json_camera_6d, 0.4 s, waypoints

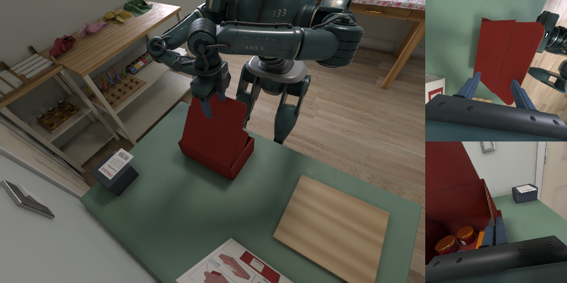R -65 -88 819, -51 80 -30, -83 -38 41, 3. L 8 -107 626, 14 55 82, 53 -74 41, 66. Base. Camera 704, -14 -59 -80
{"right": {"position": [-0.065, -0.088, 0.819], "rotation": [-0.219, -0.457, -0.862, -0.829, -0.378, 0.412], "gripper": 0.003}, "left": {"position": [0.008, -0.107, 0.626], "rotation": [-0.835, -0.381, 0.398, 0.533, -0.740, 0.410], "gripper": 0.066}, "base": [0.000, 0.000, 0.000]}

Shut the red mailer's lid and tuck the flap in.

{"right": {"position": [-0.064, -0.088, 0.819], "rotation": [-0.224, -0.458, -0.860, -0.830, -0.373, 0.415], "gripper": 0.004}, "left": {"position": [-0.006, -0.110, 0.636], "rotation": [-0.823, -0.385, 0.417, 0.546, -0.739, 0.396], "gripper": 0.066}, "base": [0.000, 0.000, 0.000]}
